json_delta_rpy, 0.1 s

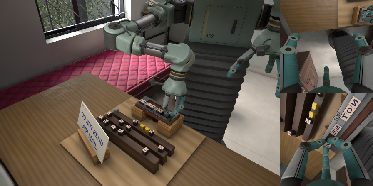R 442 -153 119, 25 -8 -96, -87 41 -26, 10, tips 0 -12 147, 13 5 148, -13 5 148. L 462 111 344, 0 0 -100, 0 -100 0, 142, tips 0 82 147, 71 -41 147, -71 -41 147. Base. Camera 1075 -83 659, -78 -24 -58, -30 95 0

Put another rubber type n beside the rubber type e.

{"right": {"position": {"x": 1.6, "y": -0.8, "z": -1.2}, "rotation": {"roll": 1.0, "pitch": 2.0, "yaw": 0.0}, "grip": 0.00}}
